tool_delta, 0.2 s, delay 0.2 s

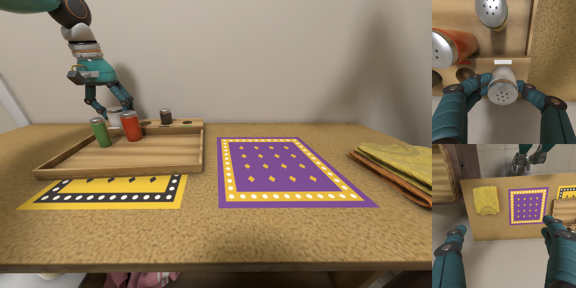R 284 -182 213, 0 100 0, -100 0 0, 126, tips 0 -75 146, 12 74 147, -12 74 147. L -303 129 424, 0 99 13, -100 0 -1, 38, tips 0 28 145, 12 -27 146, -12 -29 147. Base. Head 0 29. Camera 1043, 0 48 88, 100 0 0

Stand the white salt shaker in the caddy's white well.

R500500500 L500500494500500500505t500503500i500497500m500497500 B500500500 E500500
